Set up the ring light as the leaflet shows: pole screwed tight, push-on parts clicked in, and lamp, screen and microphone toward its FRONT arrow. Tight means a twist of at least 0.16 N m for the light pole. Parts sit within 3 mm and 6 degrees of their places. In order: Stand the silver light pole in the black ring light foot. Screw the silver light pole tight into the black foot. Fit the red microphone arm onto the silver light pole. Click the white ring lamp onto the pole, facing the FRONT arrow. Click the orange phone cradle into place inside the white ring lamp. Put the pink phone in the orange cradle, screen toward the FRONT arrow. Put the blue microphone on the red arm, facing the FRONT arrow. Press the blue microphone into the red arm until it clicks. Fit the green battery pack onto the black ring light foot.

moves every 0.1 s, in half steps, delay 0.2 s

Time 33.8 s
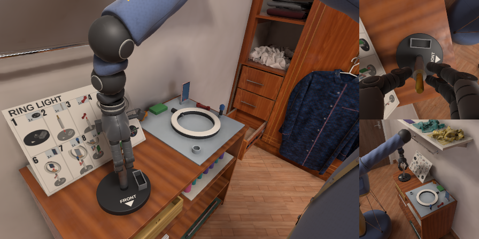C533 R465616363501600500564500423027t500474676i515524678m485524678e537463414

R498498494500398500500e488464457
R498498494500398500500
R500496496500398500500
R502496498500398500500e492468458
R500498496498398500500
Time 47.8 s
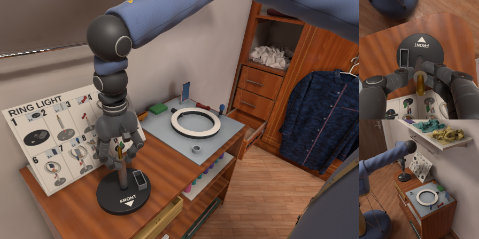C533 R466616364501600500413501451015t500480676i515516677m485519678e540487430

Rt500497500i500504500m500504500
Rt500492500i500510500m500507500
hold
Rt500496500
Rm500502500
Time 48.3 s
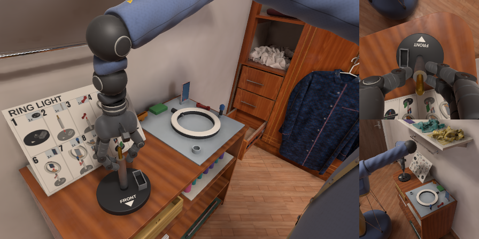C533 R466616364501600500413501451031t500472677i515525678m485526678e540487430

hold
hold
R500484498
R500466498
R500442496
R502422498t500496500i500504500m500505500e516450497
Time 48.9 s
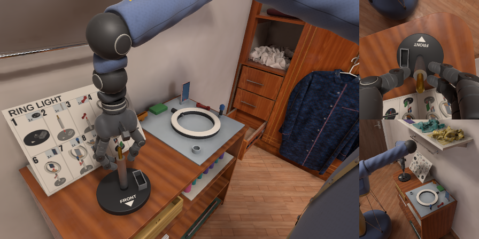C533 R466613364501600500413501451034t500471677i515528678m485527678e541486430

R509404511502498500500t500487500i500513500m500513500e528434500
R525402525502492500500t500479500i500520500m500521500e545432511
R551436555504482498500t500475500i500525500m500525500e564452534
R575480584504476498500t500479500i500521500m500521500e579474553
R583508599506472496500e585488559
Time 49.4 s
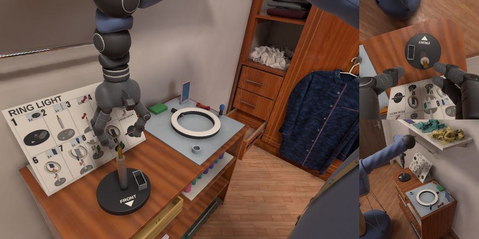C533 R472592370500600502416501445074t500451677i515547678m485547678e552470433

R580514603506470496500e583492553
R574518602508468496500e579496549
R570522602508468496500e580498547
R568530602510468497500i500501500m500501500e574506542
R564534604510466497500e572510538
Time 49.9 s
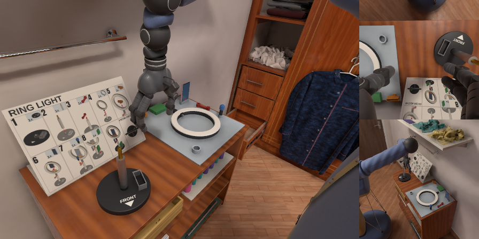C533 R493596399501600508435506424099t500438677i515560678m485560678e575467448

R560538606510466497500e566514534
R554542607512466495500e560518533
R548548607512466495500e554524531
R544552607512464495500e552528529
R542554607512462495500e553528527
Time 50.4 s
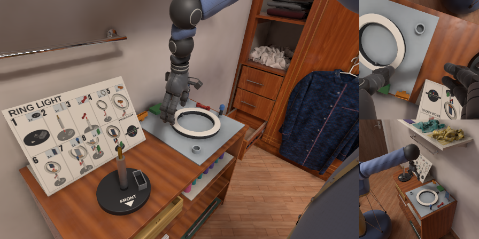C533 R508608428500599516463515408100t500438677i515560678m485560678e593471457

R542552609512460495500e562550536
R542546611510458493500e574564540
R544542613507454490500e582572539
R544534613505448488500e584564533
R546524611503446488500e577542522
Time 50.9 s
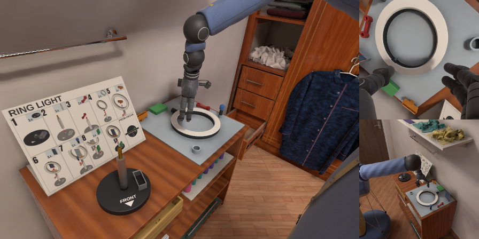C533 R520622459498597524502524403100t500438677i515560678m485560678e611483466

R544514609501442486500e561516511
R544506607499440482500e542502504
R542496603495438480500e532508504
R541490598495438478500e530524508
R541490590493440478500e524536509
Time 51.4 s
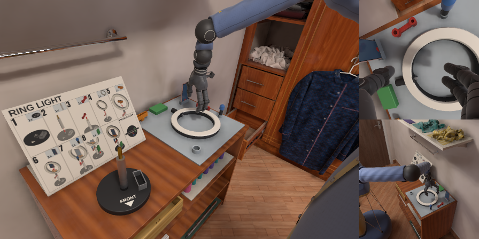C533 R532626489501598521556517419100t500438677i515560678m485560678e626488469

R537494582493444478500e504528506
R530518564495458482500e486522503
R519540545499474488500
R513546525500486494500
R507536510e496536506
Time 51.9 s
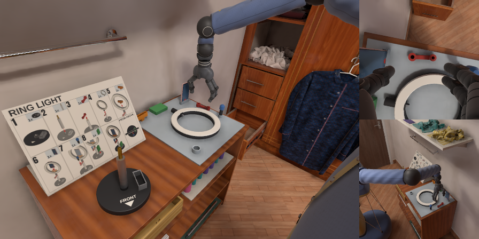C533 R541630509509598516586501450100t500438677i515560678m485560678e627494471

R502516502e504528504
Re502516502
hold
hold
hold
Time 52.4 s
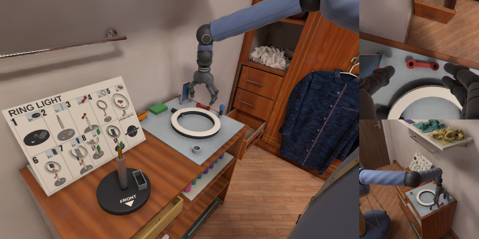C533 R542635511509598517588500452100t500438677i515560678m485560678e627499471

hold
R506506498500504500500
R514518499500506500500
R514532503
R508538504500502500500
R506536502
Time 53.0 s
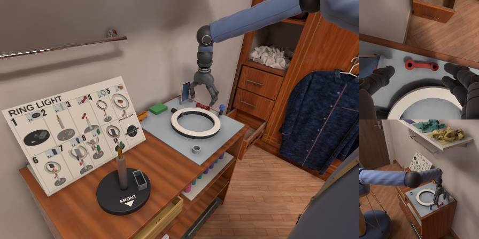C533 R544638511510598517586500449100t500438677i515560678m485560678e627501472

R504526502e498536504
R502512500500500500500e498532504
hold
hold
hold
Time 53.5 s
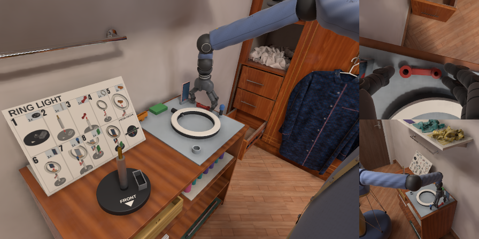C533 R545646513510598516586499449100t500438677i515560678m485560678e627507472

Rt500505500i500495500m500496500
Rt500512500i500488500m500488500
Ri500488500
Rt500508500i500489500m500488500
Rt500503500i500495500m500495500
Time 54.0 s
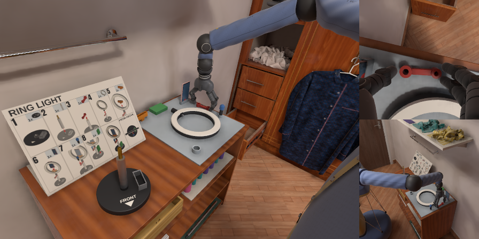C533 R545646513510598516586500449081t500447677i515551678m485551678e627507472

Ri500498500m500498500
R500498498t500513498i500493499m500492499
Rt500521497i500486498m500486498
R500496498t500522496i500485498m500484497
R500488498t500524496i500483498m500480497
R500478498i500483498
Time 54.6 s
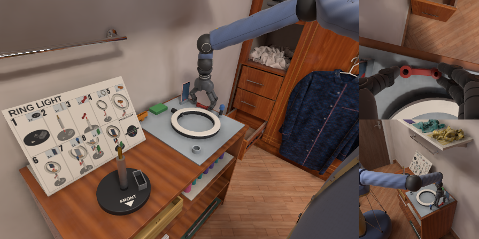C533 R545646513510598516586500449074t500450676i515546678m485548678e627507472

R500466496m500480497
R500460496
R498464498
R500474498
R500486498
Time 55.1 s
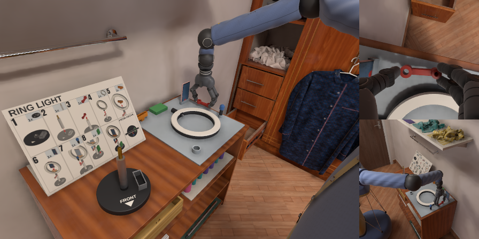C533 R545639513510598516586500449074t500451676i515546678m485548678e629504472

hold
hold
hold
R497490484
R494482470500502502500
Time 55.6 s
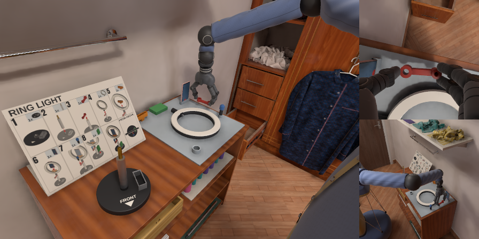C533 R545637513510598516586500449074t500451676i515546678m485548678e630503472

R489474451500502504500
R484466435500502506500e514488499
R477456415500502508500e518480497
R472450400499504510500e516480497
R468448390499506510500e508480496
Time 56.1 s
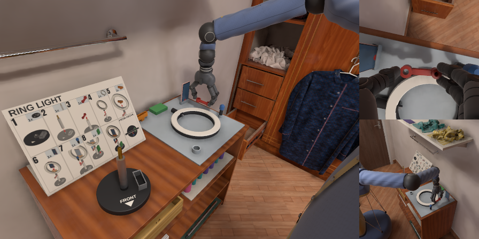C533 R541630498506599516585504448074t500451676i515546678m485548678e633499472

R464450386497506510500
R458452383498506508500
R456456383498506508500
R454458383500506508500e464484496
R452462383500508506500e448476493
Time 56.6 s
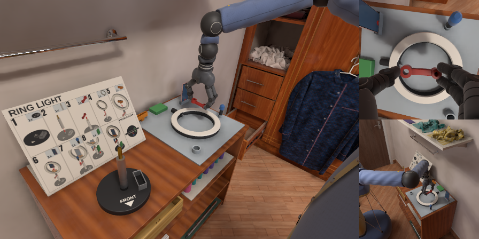C533 R531618468498599516581511443074t500451676i515546678m485548678e632493471

R447464383500508506500e432478490
R442468385500508506500e423486488
R440474386500508504500e413488485
R438480388500510502500e397488478
R434482388502510502500e389486472
